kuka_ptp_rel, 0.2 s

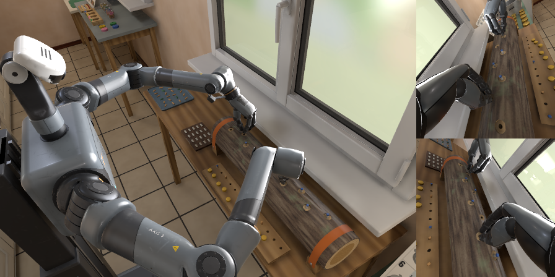R joints 53 71 -55 105 86 -49 -7, 623 -199 1042, 4 0 -100, 65 76 2, 0, tips 17 39 123, 24 53 124, 6 55 124, -13 41 63. L joints 64 52 -59 93 86 -56 -6, 642 83 1043, -5 -1 -100, -56 83 2, 0, tips 17 -38 124, 24 -54 125, 6 -53 125, -13 -41 63. Torso joints 739. Base. Camera 197 -682 1802, 26 69 -67, 90 -43 -10

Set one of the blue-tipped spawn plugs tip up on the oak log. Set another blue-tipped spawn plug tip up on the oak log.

R: PTP_REL {A1 -0.11, A2 -0.27, A3 -0.13, A4 -0.21, A5 -0.24, A6 0.15, A7 0.00}
L: PTP_REL {A1 -0.06, A2 -0.11, A3 -0.39, A4 0.13, A5 -0.83, A6 0.15, A7 0.45}
L: GRIP(0.3)
